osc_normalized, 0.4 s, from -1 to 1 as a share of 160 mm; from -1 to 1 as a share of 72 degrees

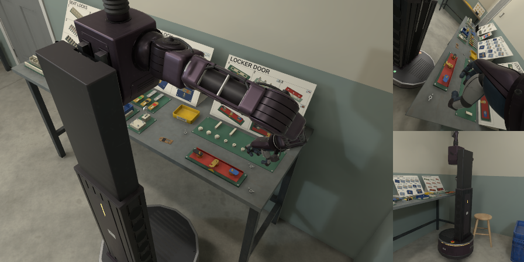R 255 -380 985, 0 1 -100, 8 100 1, 22, tips 13 16 90, 14 64 91, 5 37 62, -8 34 55, -18 32 50. Base. Camera -435 -694 1803, 55 48 -68, 65 -76 0

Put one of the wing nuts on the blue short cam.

[0.001, 0.000, -0.558, -0.001, -0.003, 0.007, 0.47, 0.000, 0.000, 0.000, 0.000, 0.000, 0.000, 0.000, 0.000, 0.000, 0.000, 0.000, 0.000, 0.000, 0.000, 0.000, 0.000, 0.000, 0.000]
